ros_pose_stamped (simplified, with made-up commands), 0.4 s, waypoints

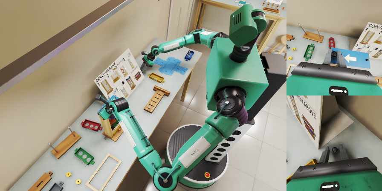R 606 -416 817, 47 39 -79, 64 -77 0, 33. L 707 237 1088, 64 -24 -73, -35 -94 0, 19. Base. Camera 365 753 1936, 12 -61 -78, -98 -19 -1
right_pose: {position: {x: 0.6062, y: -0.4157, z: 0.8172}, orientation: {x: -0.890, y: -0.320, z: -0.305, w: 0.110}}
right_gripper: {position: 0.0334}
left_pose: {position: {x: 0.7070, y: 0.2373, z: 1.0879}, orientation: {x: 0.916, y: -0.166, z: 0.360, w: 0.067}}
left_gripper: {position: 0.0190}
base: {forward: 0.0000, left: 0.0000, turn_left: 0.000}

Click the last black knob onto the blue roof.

right_pose: {position: {x: 0.6090, y: -0.4128, z: 0.7976}, orientation: {x: -0.890, y: -0.320, z: -0.305, w: 0.111}}
left_pose: {position: {x: 0.7081, y: 0.2377, z: 1.0899}, orientation: {x: 0.915, y: -0.167, z: 0.363, w: 0.063}}
left_gripper: {position: 0.0000}
